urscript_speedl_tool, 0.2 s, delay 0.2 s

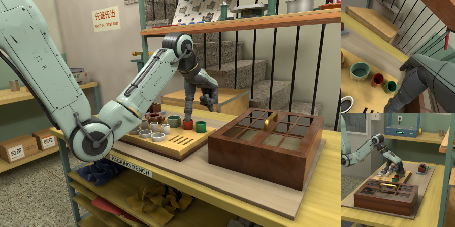R 92 238 782, 0 100 1, 70 0 71, 81, tips 19 -13 147, 20 122 149, 8 53 89, -14 48 79. Base. Camera 351, -2 29 96, 100 5 0

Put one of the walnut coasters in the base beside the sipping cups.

speedl(in_tool([0.205, 0.059, -0.002, 0.00, 0.01, -0.04]), a=5)
rq_move(121)
set_thumb([0.001, 0.032, 0.000])
set_index([0.000, -0.032, 0.002])
set_middle([0.000, 0.000, 0.000])
set_ring([0.000, 0.000, 0.000])
set_base([0.000, 0.000, 0.00])
